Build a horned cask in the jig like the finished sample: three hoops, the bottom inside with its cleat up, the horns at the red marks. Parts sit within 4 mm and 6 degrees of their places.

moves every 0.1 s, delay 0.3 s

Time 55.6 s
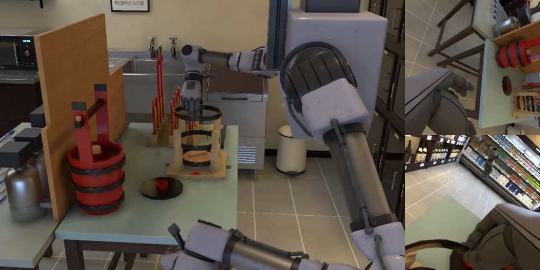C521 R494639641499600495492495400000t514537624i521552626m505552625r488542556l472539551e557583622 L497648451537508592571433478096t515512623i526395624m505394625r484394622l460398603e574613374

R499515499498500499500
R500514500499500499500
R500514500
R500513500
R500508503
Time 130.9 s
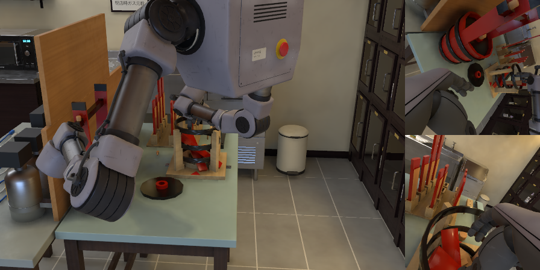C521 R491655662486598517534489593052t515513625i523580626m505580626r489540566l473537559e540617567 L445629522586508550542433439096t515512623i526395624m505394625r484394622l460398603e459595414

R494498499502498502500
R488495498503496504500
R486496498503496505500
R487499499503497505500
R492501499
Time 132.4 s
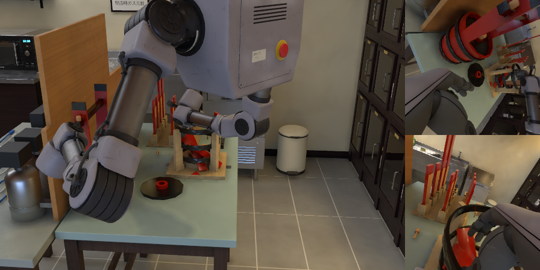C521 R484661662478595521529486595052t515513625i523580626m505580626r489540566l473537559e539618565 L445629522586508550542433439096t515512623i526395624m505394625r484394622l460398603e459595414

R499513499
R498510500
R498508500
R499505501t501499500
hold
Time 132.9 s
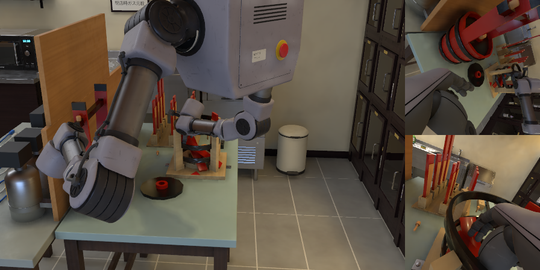C521 R485669661477595521529486595051t515514625i523580626m505580626r489540566l473537559e540618565 L445629522586508550542433439096t515512623i526395624m505394625r484394622l460398603e459595414

R500501500
R499501500t501499499
hold
hold
R499502499
R498503499
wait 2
R499502498501500500500t501497501
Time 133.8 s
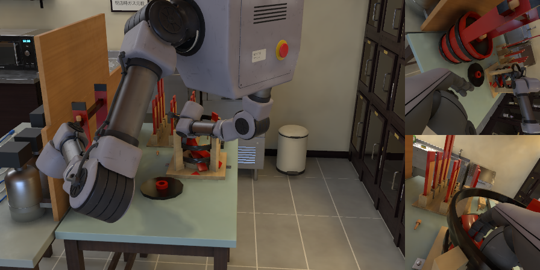C521 R484671662477595521529486595051t515514624i523580626m505580626r489540566l473537559e540617566 L445629522586508550542433439096t515512623i526395624m505394625r484394622l460398603e459595414

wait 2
Rt500501501i500498500m500498500
Rt500505500i500495500m500494500
Rt500505500
Rt500505500i499494500m500494500
Rt501500500i499494500m500499500
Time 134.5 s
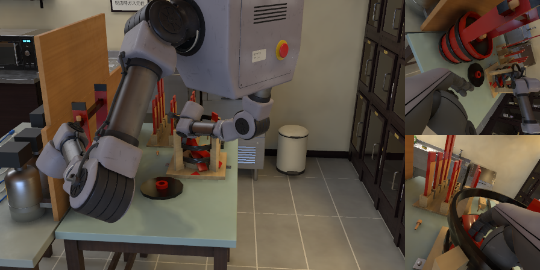C521 R484671662477595521529486595050t515514625i523580626m505580626r489540566l473537559e540618566 L445630522586508550542433439096t515512623i526395624m505394625r484394622l460398603e459595414

Rt501505499i500497499m500497499
Rt502517496i500493498m500492497r500500498l500500498
Rt503527493i499489497m500487496r500500497
Rt503529492i499486497m500486495l500500497
Rt503529492i499486497m500485495r500500497
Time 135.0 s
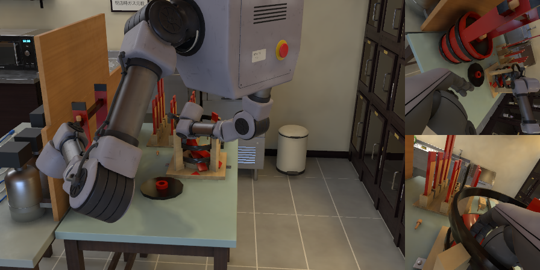C521 R484672661477595522529485595041t514518625i523574626m505575626r489540566l473537559e539618565 L445629522586508550542433439096t515512623i526395624m505394625r484394622l460398603e459595414

Rt503528492r500500497l500500498
Ri499486497l500500498
Rr500500497l500500498
hold
R500497500500499502500r500501497l500501498
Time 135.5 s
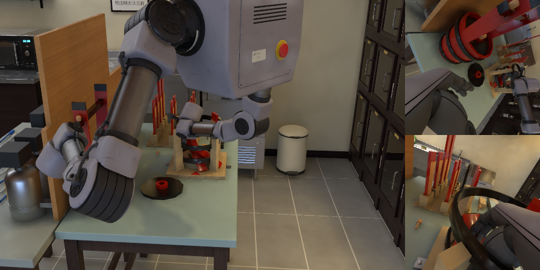C521 R484672661477595522529485595038t514520624i523573625m505574625r489540561l473538555e539618565 L445629522586508550542433439096t515512623i526395624m505394625r484394622l460398603e459595414

R500495500500499503500
R501494500501499503500
R501494500501498504500r500501499l500501498
R501493500500498504500
R500493500500499504500
R500494500501499504500r500501499l500501499
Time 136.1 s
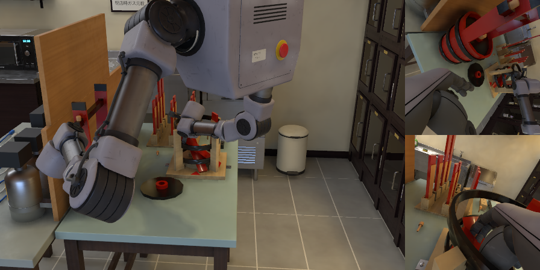C521 R484670661473594522528486595038t515521624i523573625m505574625r488541557l473538553e541618565 L445629522586508550542433439096t515512623i526395624m505394625r484394622l460398603e459595414

R501494500501498504500
R501493500500498504500
R500493500500498504500
R500493500500498503500
R501493500501499504500
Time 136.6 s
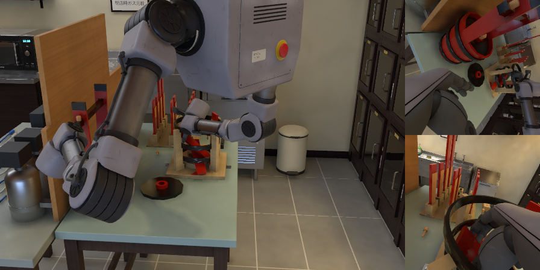C521 R484666661465591522526487596038t515521624i523573625m505574625r488543556l472540550e545619564 L445629522586508550542433439096t515512623i526395624m505394625r484394622l460398603e459595414

R501493500501499504500
R501492500500498504500
R501492501500498504500
R501492501500498505500
R501491500499497505500
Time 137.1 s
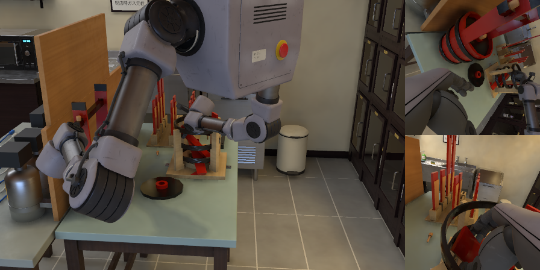C521 R484662661458588521524489596038t515521624i523573625m505574625r488543556l472540550e548619563 L445629522586508550542433439096t515512623i526395624m505394625r484394622l460398603e459595414

R502491500499497505500
R502490501499497505500
R502490500499497505500
R502490500499497505500
R503490500499497505500
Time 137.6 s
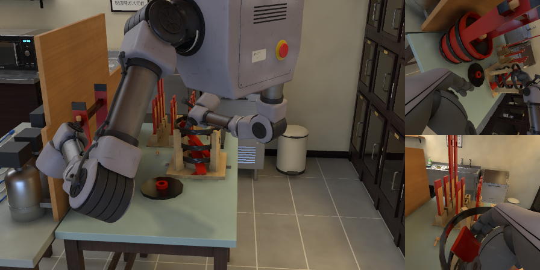C521 R484657661449584518521492597038t515521624i523573625m505574625r488543556l472540550e553619564 L445629522586508550542433439096t515512623i526395624m505394625r484394622l460398603e459595414

R503490501499496504500
R502490501498496504500
R502490501498496504500
R503491500498496504500t501520495i499491498m500489497
R503491500498496504500m500489498
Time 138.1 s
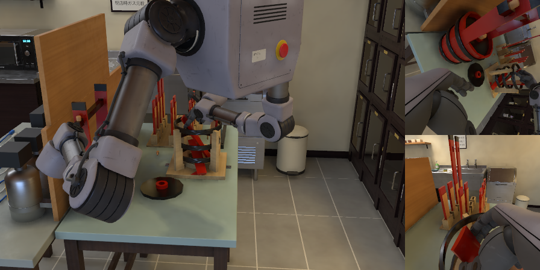C521 R485652661441580513515495599038t515521624i523573625m505574625r488543556l472540550e560619566 L445629522586508550542433439096t515512623i526395624m505394625r484394622l460398603e459595414

R503492501498497504500
R502495500499498503500
R501497500
hold
hold
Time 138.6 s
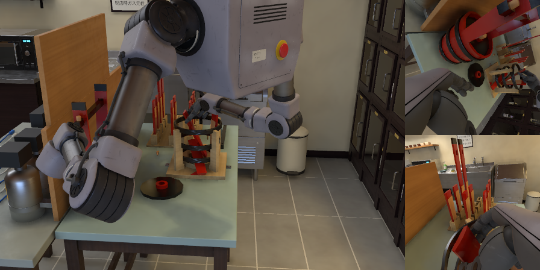C521 R486647661434575505508500600038t514520624i523573625m505575626r488543556l472540550e566617569 L445629522586508550542433439096t515512623i526395624m505394625r484394622l460398603e459595414

hold
R503493499500497502500
R505487498500495504500
R507485499500495505500t502521495m500488496
R505486498500495505500t502519496
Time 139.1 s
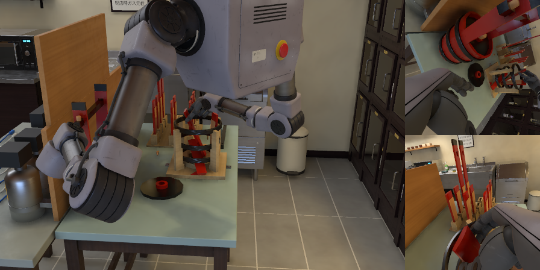C521 R486646661434575505507500600038t514521624i523573625m505575626r488543556l472540550e568617570 L445629522586508550542433439096t515512623i526395624m505394625r484394622l460398603e459595414

R503487499500495505500
R501489500499495506500t502520496m500489497
R500491500499494506500
R498492500500493506500
R495494501500493506500
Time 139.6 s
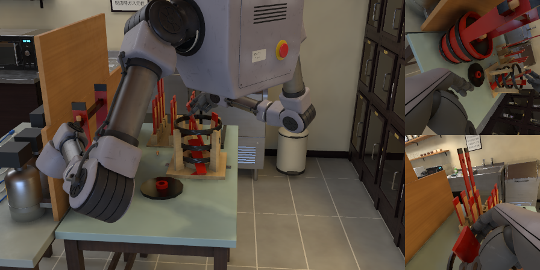C521 R488638660427569498498500600038t514520624i523572625m505574625r488543556l472540550e578613574 L445629522586508550542433439096t515512623i526395624m505394625r484394622l460398603e459595414

R491497502499493505500
R487499503499492505500i500492499
R485502503500492504500t502522495i500491499
R485507503500493502500t503525493i499490498m500488496
R485510502500493501500t503527492i499488497m500486496
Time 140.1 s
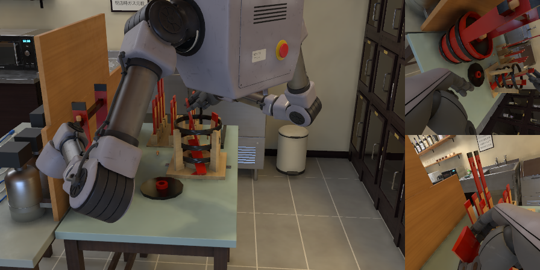C521 R486634660421560488486501599038t514520624i523572625m505574625r488543556l472540550e583610580 L445629522586508550542433439096t515512623i526395624m505394625r484394622l460398603e459595414

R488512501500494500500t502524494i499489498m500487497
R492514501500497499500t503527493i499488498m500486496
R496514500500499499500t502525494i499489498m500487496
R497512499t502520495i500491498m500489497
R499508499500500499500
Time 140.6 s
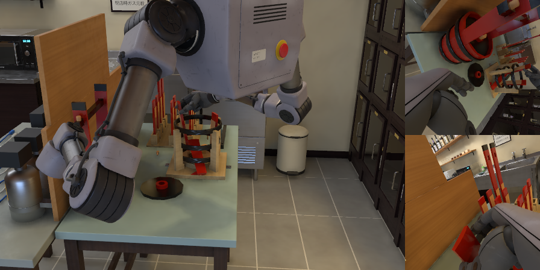C521 R478638661421557477472500596038t514521624i523572625m505574625r488543556l472540550e575611584 L445629522586508550542433439096t515512623i526395624m505394625r484394622l460398603e459595414

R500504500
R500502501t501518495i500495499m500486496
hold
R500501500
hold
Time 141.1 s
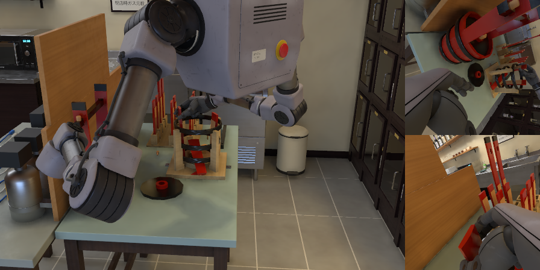C521 R477644660422558476471501596032t515524624i522568624m505574625r488543556l472540550e572612584 L445629522586508550542433439096t515512623i526395624m505394625r484394622l460398603e459595414

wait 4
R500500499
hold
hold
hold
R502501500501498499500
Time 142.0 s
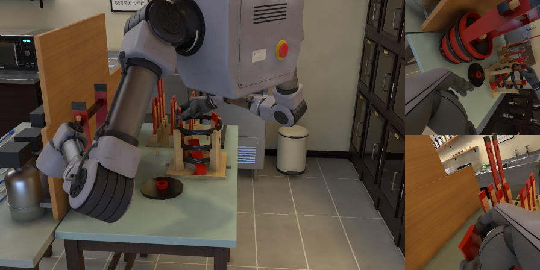C521 R476644660422558476471501596032t514524624i522568624m505574625r488543556l472540550e572612583 L445629522586508550542433439096t515512623i526395624m505394625r484394622l460398603e459595414

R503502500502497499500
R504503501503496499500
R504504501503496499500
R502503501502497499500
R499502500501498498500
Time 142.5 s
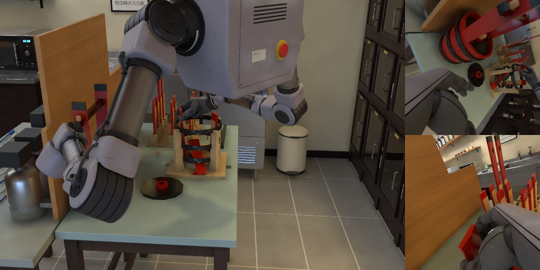C521 R477645660423559475468499595032t514524624i522568624m505574625r488543556l472540550e573612584 L445629522586508550542433439096t515512623i526395624m505394625r484394622l460398603e459595414

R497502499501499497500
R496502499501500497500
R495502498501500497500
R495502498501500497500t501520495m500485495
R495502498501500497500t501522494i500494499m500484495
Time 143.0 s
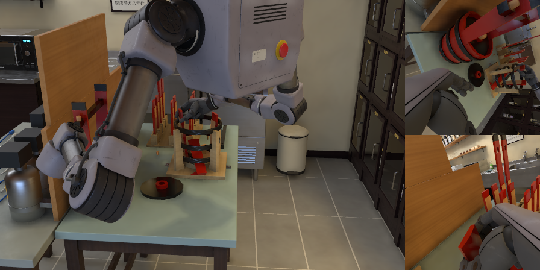C521 R477647660427563474464497593032t515524624i522568624m505574625r488543556l472540550e572611585 L445629522586508550542433439096t515512623i526395624m505394625r484394622l460398603e459595414

R494502498501500496500t501525493i500493499m500482495
R494502498500500496500t501527492i500492499m500482494
R495502498500500497500i500493499
hold
R500501500500500499500
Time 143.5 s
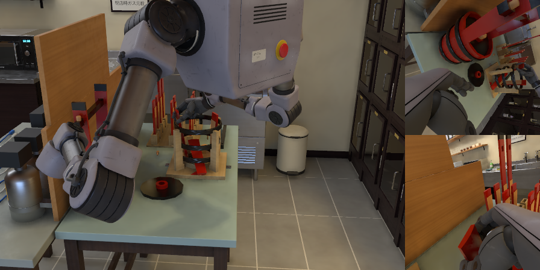C521 R474647659431568475464497593032t515524624i522567624m505573625r488543556l472540550e568613584 L445629522586508550542433439096t515512623i526395624m505394625r484394622l460398603e459595414

hold
R500501500
Rt501521494i500495499m500487496
R500500500t500507499i500498500m500495499
R501499500t500499500i500501500m500501500
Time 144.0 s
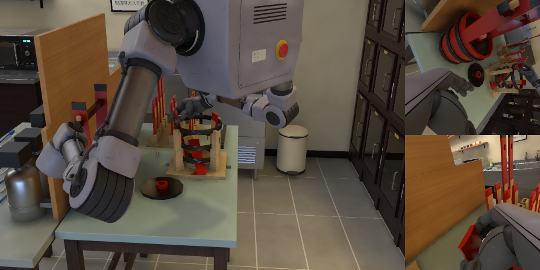C521 R474647659432569475464498593031t514524624i522567625m505573625r488543556l472540550e566613583 L445629522586508550542433439096t515512623i526395624m505394625r484394622l460398603e459595414

R501498500
Ri500501500m500501500
R500498500t500500499i500501500m500501500
Rt500498500i500503500m500503500
R500498500t501493500i501508500m500507500r500499503l500499503
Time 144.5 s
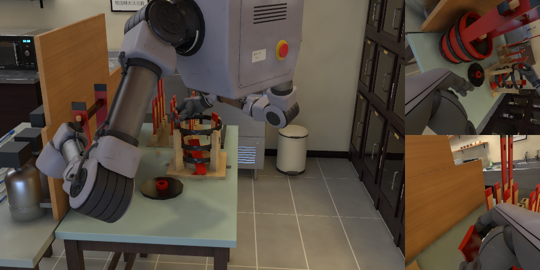C521 R474647659432569475464498593036t514521624i522568625m505575626r488543556l472540550e566613583 L445629522586508550542433439096t515512623i526395624m505394625r484394622l460398603e459595414

R500498500t501490501i501512501m500509500r500498506l500499504
R505494502t501489501i501513501m500509500r500497507l500499505
R510489504t500493500r500499506l500499505
R513486505m500501500r500500504l500499504
R512486504i500502500r500500503l500499504
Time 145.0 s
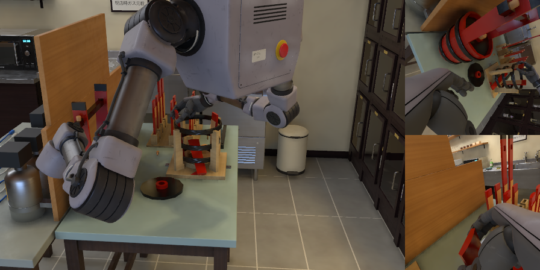C521 R474646659432569475464498593052t515514624i523578625m505583626r488541560l473539553e566613583 L445629522586508550542433439096t515512623i526395624m505394625r484394622l460398603e459595414

R511487503500498499500
R509487504501495498500
R503488503501491495500
R497489502500487493500
R494489501501485492500
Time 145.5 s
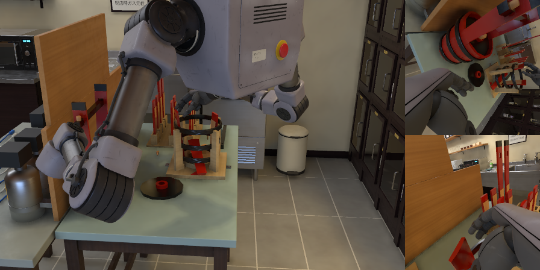C521 R480638661434570474462498592062t515509624i524585626m505586626r489540566l473538559e574610587 L445629522586508550542433439096t515512623i526395624m505394625r484394622l460398603e459595414

R494489500502484492500
R494490499502484492500
R494490500503484492500
R493490500504484492500
R493490499504484492500
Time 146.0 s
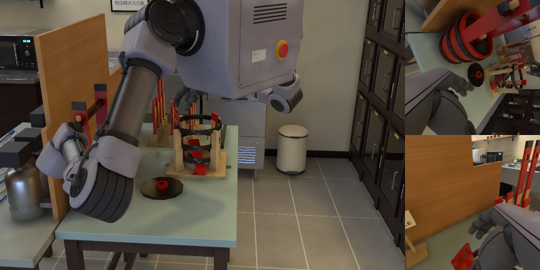C521 R479633661452579461439503580062t515509624i524585626m505586626r489540566l473538560e571605597 L445629522586508550542433439096t515512623i526395624m505394625r484394622l460398603e459595414

R493490498504484493500
R493491499504484493500
R492491499505484493500
R492490498506485493500
R492491497506485494500
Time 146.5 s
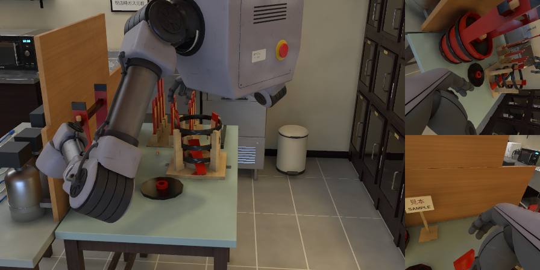C521 R477628661477587457419507558062t515509624i524585626m505586626r489540566l473538560e558602605 L445629522586508550542433439096t515512623i526395624m505394625r484394622l460398603e459595414

R492492497506484494500
R492493498506484494500
R491494497507484495500
R491499496507484495500
R493504497507484496500
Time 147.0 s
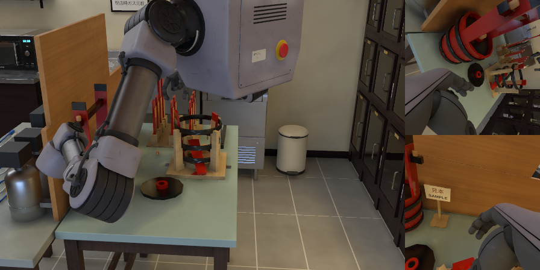C521 R473623659500593464406512532062t515509624i524585626m505586626r489540566l473538560e543599608 L445629522586508550542433439096t515512623i526395624m505394625r484394622l460398603e459595414

R496508498508484497500
R499510498508484497500
R500510498508484497500
R500510498509484498500
R501510499509485498500
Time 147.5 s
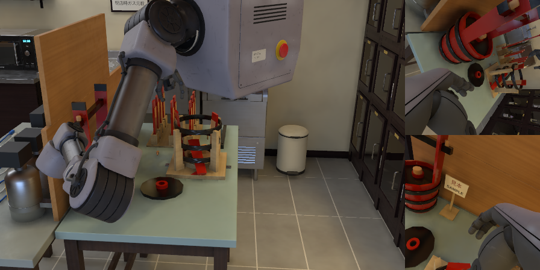C521 R470625659515597480402517505062t515509624i524585626m505586626r489540566l473538560e531597607 L445629522586508550542433439096t515512623i526395624m505394625r484394622l460398603e459595414

R502510498508485498500
R502508499507487499500
R501506499505490500500
R500504499503495500500
R500501500501498500500
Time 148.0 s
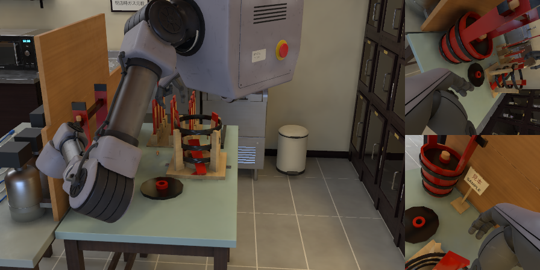C521 R471630659522598501405521479062t515509624i524585626m505586626r489540566l473538560e527598603 L445629522586508550542433439096t515512623i526395624m505394625r484394622l460398603e459595414

hold
hold
R503503499500500502500t500503501m500498500
R505506498500500504500t500506500i500497499m500495499
R507507498500500505500i500497500m500495500
